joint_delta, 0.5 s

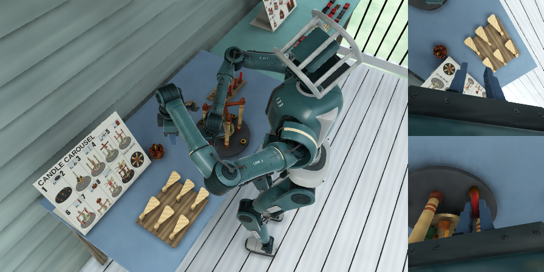R joints 94 -8 -110 88 87 -83 150, 384 72 76, 16 -21 -96, 81 59 1, 13. L joints 121 54 -96 92 -71 108 -118, 449 297 353, 0 0 -100, -37 93 0, 32. Torso joints 407. Base. Camera 120 934 1249, 20 -59 -78, -95 -32 0

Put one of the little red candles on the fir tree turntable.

R500504501503499504500515 B500500500
